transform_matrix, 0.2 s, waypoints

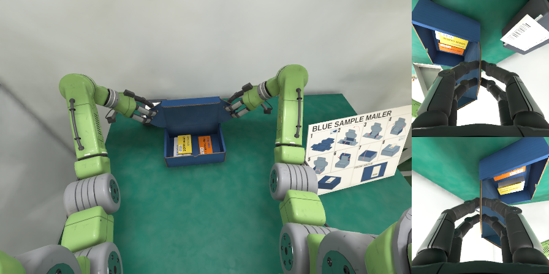R 646 -128 185, 28 63 -73, -92 39 -1, 0, tips 18 -5 146, 18 8 145, -18 8 147, -18 -5 146. L 635 176 187, 30 -61 -73, 90 44 1, 0, tips 19 4 146, 18 -9 145, -18 -11 144, -18 3 145. Base. Camera 107 -4 719, 60 -3 -80, -5 -100 0
right matrix: -0.280 -0.920 0.275 0.646 -0.673 0.393 0.626 -0.128 -0.684 -0.010 -0.729 0.185; gripper: 0.000; thumb: 0.018 -0.005 0.146; index: 0.018 0.008 0.145; middle: -0.018 0.008 0.147; ring: -0.018 -0.005 0.146
left matrix: -0.316 0.900 0.302 0.635 0.661 0.437 -0.610 0.176 -0.681 0.007 -0.733 0.187; gripper: 0.000; thumb: 0.019 0.004 0.146; index: 0.018 -0.009 0.145; middle: -0.018 -0.011 0.144; ring: -0.018 0.003 0.145
base: 0.000 0.000 0.000

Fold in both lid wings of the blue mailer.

right matrix: -0.412 -0.818 0.401 0.638 -0.591 0.575 0.566 -0.122 -0.694 -0.003 -0.720 0.183; thumb: 0.018 0.014 0.135; index: 0.018 -0.017 0.130; middle: -0.018 -0.022 0.129; ring: -0.018 0.023 0.129
left matrix: -0.440 0.790 0.428 0.629 0.571 0.614 -0.546 0.171 -0.693 0.004 -0.721 0.185; thumb: 0.019 -0.013 0.136; index: 0.018 0.018 0.130; middle: -0.018 0.010 0.133; ring: -0.018 -0.020 0.131
